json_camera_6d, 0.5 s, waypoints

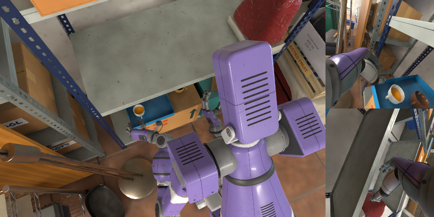R 254 -57 1117, 35 -94 5, -85 -34 -40, 84, tips 15 -3 124, 21 97 126, 4 96 125, -12 97 122. L -144 77 1178, -27 -47 84, 94 -30 14, 28, tips 15 -25 125, 21 -68 125, 4 -68 125, -12 -69 122. Camera 1702, -1 -36 -93
{"right": {"position": [0.254, -0.057, 1.117], "rotation": [-0.394, -0.094, 0.914, -0.850, -0.340, -0.402], "gripper": 0.084, "thumb": [0.015, -0.003, 0.124], "index": [0.021, 0.097, 0.126], "middle": [0.004, 0.096, 0.125], "ring": [-0.012, 0.097, 0.122]}, "left": {"position": [-0.144, 0.077, 1.178], "rotation": [-0.187, -0.829, -0.527, 0.944, -0.301, 0.139], "gripper": 0.028, "thumb": [0.015, -0.025, 0.125], "index": [0.021, -0.068, 0.125], "middle": [0.004, -0.068, 0.125], "ring": [-0.012, -0.069, 0.122]}}

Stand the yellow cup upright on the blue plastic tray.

{"right": {"position": [0.219, -0.078, 1.227], "rotation": [-0.524, 0.424, 0.739, -0.822, -0.477, -0.310], "gripper": 0.084, "thumb": [0.015, -0.002, 0.125], "index": [0.021, 0.097, 0.125], "middle": [0.004, 0.097, 0.125], "ring": [-0.012, 0.097, 0.122]}, "left": {"position": [-0.154, 0.092, 1.194], "rotation": [-0.271, -0.865, -0.422, 0.958, -0.285, -0.029], "gripper": 0.028, "thumb": [0.015, -0.025, 0.125], "index": [0.021, -0.068, 0.126], "middle": [0.004, -0.068, 0.125], "ring": [-0.012, -0.069, 0.122]}}
